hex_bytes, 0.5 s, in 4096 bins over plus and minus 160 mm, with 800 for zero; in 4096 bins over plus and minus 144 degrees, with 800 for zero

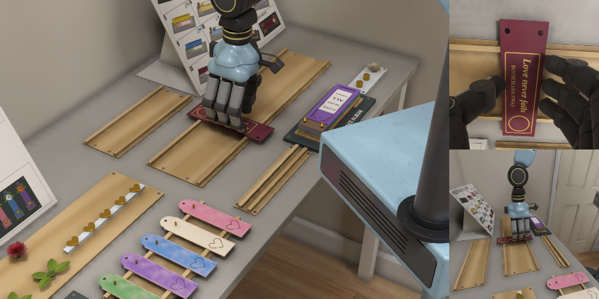R 22 809 1221, 1 100 0, -54 0 -84, 43, tips 0 -34 176, 30 32 178, 0 32 178, -30 32 178. Camera 853, 0 60 80, 100 1 0

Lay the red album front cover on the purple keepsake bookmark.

7FC805891800800800CF28008807F18007B37FC8007B27FC8007B17FC
